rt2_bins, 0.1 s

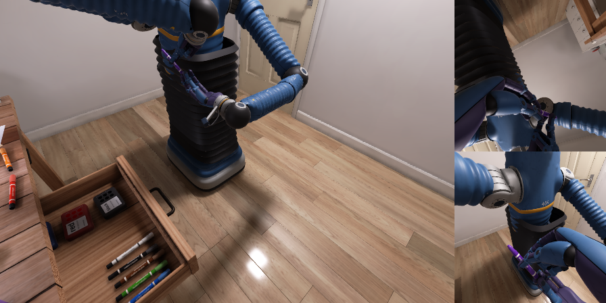R 332 -300 315, -56 -38 -74, -52 85 -4, 0, tips 16 36 144, 15 55 142, 6 37 67, -9 36 57. L 369 -283 266, -67 -28 69, 74 -23 63, 6, tips 14 -28 144, 23 -51 143, 6 -49 142, -10 -45 138. Camera 1012 -649 583, -55 48 -68, 66 76 0

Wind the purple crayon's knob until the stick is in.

0 128 128 128 128 128 128 255 127 128 128 128 128 128 128 128 128 128 128 128 128 127 128 155 142 101 255 128 128 128 128 128 128 128 128 128 128 128 128
